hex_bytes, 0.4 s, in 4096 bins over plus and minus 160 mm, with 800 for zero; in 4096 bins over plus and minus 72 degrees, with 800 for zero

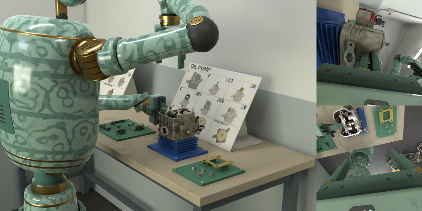R 38 251 1485, 0 100 0, 58 0 -81, 110. L 55 483 1647, 58 4 -81, 2 -100 -4, 7. Base. Camera 606, 0 26 97, 100 -1 0

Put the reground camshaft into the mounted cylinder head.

8008008008008008000007F78018028458017FDD99800800800
